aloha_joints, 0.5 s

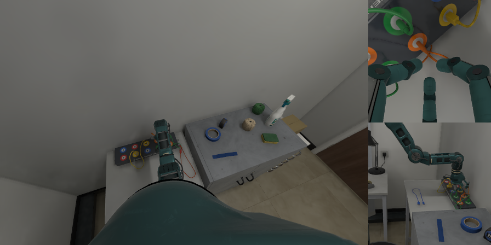R joints -1 27 68 -2 -95 -30, 607 50 131, 55 31 -78, 66 41 63, 24, tips 0 -21 153, 17 10 152, -17 10 153. Torso joints 825. Base. Camera 102 -17 912, 59 -14 -79, -23 -97 0
[-0.017, 0.463, 1.184, -0.027, -1.654, -0.526, 0.16, 0.000, -0.021, 0.153, 0.017, 0.010, 0.152, -0.017, 0.010, 0.153, 0.825, 0.000, 0.000, 0.000]

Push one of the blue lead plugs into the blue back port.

[-0.076, 0.403, 1.414, -0.279, -1.909, -0.783, 0.16, 0.000, -0.020, 0.153, 0.018, 0.010, 0.152, -0.018, 0.011, 0.153, 0.825, 0.000, 0.000, 0.000]
